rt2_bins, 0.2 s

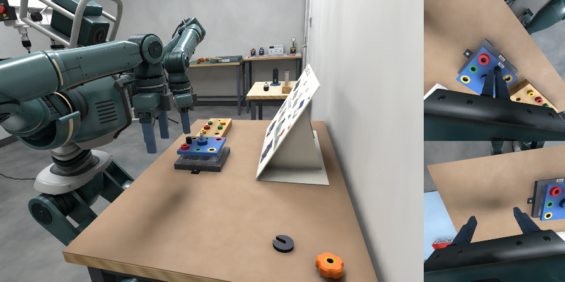R 359 -193 164, -1 0 -100, -10 99 0, 81. L 344 29 113, 3 2 -100, -50 87 0, 6. Base. Camera 658 -742 395, -27 89 -37, 96 26 -7

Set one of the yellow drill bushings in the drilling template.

0 128 128 128 128 128 128 67 127 164 127 128 130 128 206 128 128 128
